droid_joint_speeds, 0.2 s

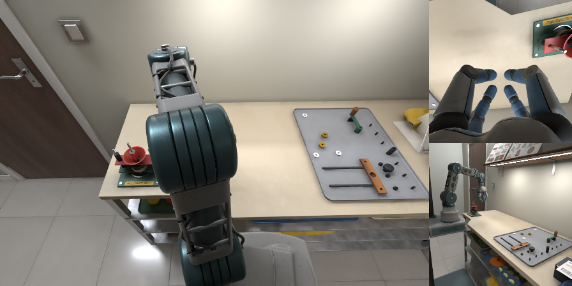R joints -78 65 9 98 11 68 -30, 473 216 224, 9 -5 -99, 84 54 5, 28, tips 0 -24 157, 23 0 158, 0 23 157, -23 0 157. Torso joints 589. Base. Head -3 52. Camera 16 159 734, 62 -3 -78, -5 -100 0

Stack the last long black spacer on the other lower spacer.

[0.13, 0.65, -0.15, 0.24, -0.18, -0.16, -0.41, 0.83, 0.000, 0.000, 0.000, 0.000, 0.000, 0.000, 0.000, 0.000, 0.000, 0.000, 0.000, 0.000, 0.000, 0.000, 0.000, 0.00, 0.00, 0.00]
